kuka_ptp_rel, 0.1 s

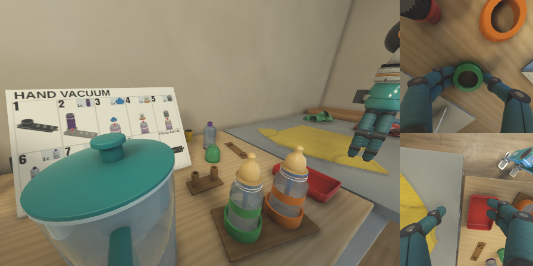R joints 86 88 -87 95 100 -72 -99, 456 -435 914, 0 0 -100, -53 85 0, 76, tips 0 -47 146, 12 46 146, -12 46 147. L joints 94 89 -120 114 -95 47 13, 352 404 796, -2 2 -100, 87 -49 -2, 51, tips 0 38 145, 12 -30 146, -12 -30 146. Torso joints 472. Base. Head -5 21. Camera 200 -9 1062, 93 -9 -35, -10 -100 0

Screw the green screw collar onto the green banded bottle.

R: GRIP(75.9)
L: PTP_REL {A1 0.54, A2 0.44, A3 0.30, A4 0.44, A5 0.33, A6 0.68, A7 0.40}
L: GRIP(36.4)
